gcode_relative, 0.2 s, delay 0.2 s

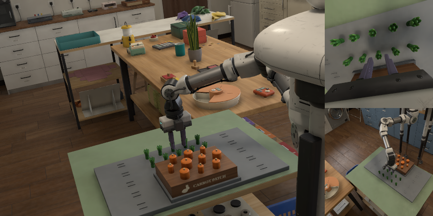R 820 54 84, 0 -1 -100, -18 -98 1, 33. Base. Camera -287 671 784, 82 -42 -39, -50 -86 -12

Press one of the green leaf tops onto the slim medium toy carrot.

G91 G1 X-1.0 Y0.8 Z-10.1
